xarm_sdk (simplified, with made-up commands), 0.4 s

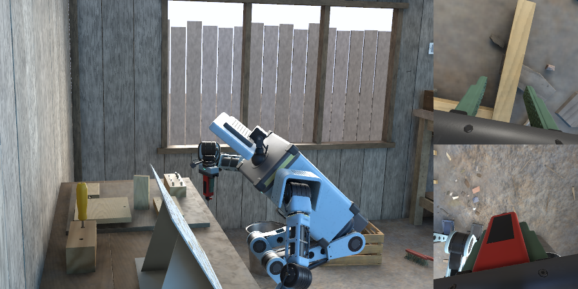R 420 -273 631, -2 -2 -100, 40 -92 1, 42. L 375 304 29, 0 -24 -97, -100 3 -1, 56. Base. Camera 939 2243 1405, -21 -96 -21, -98 21 2
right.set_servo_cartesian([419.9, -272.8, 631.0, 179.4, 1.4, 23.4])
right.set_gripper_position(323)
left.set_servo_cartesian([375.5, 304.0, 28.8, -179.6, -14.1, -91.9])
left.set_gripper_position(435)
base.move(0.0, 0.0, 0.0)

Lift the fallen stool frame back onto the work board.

right.set_servo_cartesian([419.9, -272.8, 631.9, 179.4, 1.4, 23.4])
right.set_gripper_position(234)
left.set_gripper_position(95)
